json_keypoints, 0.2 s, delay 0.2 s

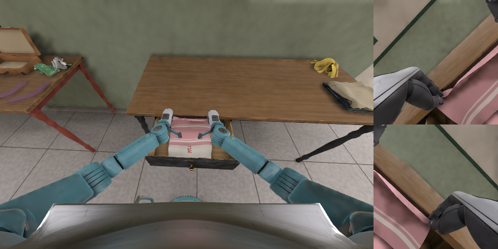R 581 -140 806, 50 -2 -87, 87 -3 50, 0, tips 16 41 123, 22 50 126, 5 39 120. L 591 95 807, 50 -2 -87, -87 4 -50, 0, tips 14 -37 124, 21 -48 125, 5 -47 124. Base. Head 0 55. Camera 124 0 1400, 57 0 -82, 0 -100 0
{"right": {"points": [521.2, -136.7, 910.5, 572.3, -139.4, 801.5, 589.6, -140.0, 811.5], "thumb": [15.5, 40.5, 123.5], "index": [21.7, 50.2, 125.6], "middle": [5.0, 39.4, 120.2]}, "left": {"points": [531.5, 97.0, 911.0, 582.4, 95.2, 801.8, 599.7, 94.5, 811.8], "thumb": [13.7, -37.4, 124.4], "index": [21.3, -47.7, 124.8], "middle": [4.9, -47.5, 124.0]}, "base": [0.0, 0.0, 0.000], "head": [-0.001, 0.960]}

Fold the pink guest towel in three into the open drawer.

{"right": {"points": [520.5, -136.9, 895.6, 571.7, -139.8, 786.6, 589.0, -140.4, 796.6], "thumb": [20.5, 75.0, 104.1], "index": [17.7, 22.6, 110.1], "middle": [5.0, 36.6, 119.0]}, "left": {"points": [530.4, 98.0, 896.5, 581.9, 96.0, 787.7, 599.2, 95.3, 797.7], "thumb": [20.1, -76.1, 103.1], "index": [17.6, -23.2, 110.0], "middle": [5.0, -36.8, 117.4]}}
